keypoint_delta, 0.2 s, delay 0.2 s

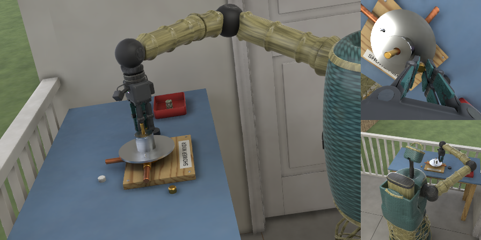R -201 596 1385, 0 100 0, -47 0 88, 17. Base. Camera 702, -6 39 92, 99 15 0

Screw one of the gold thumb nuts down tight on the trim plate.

R501508500491499514507499485 B500500500
